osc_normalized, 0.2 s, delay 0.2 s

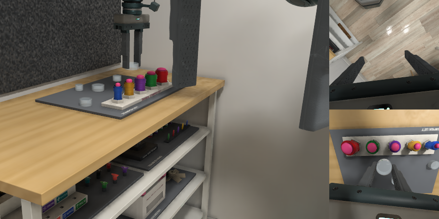R 263 -739 106, 0 0 -100, 97 26 0, 46. L 716 115 266, 0 0 -100, 0 100 0, 128. Base. Camera 951 310 341, -60 -74 -30, -79 62 3

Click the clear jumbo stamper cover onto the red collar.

[-0.225, 0.004, -0.044, 0.000, 0.000, 0.000, 0.43, 0.000, 0.000, 0.000, 0.000, 0.000, 0.000, -1.00, 0.000, 0.000, 0.000]
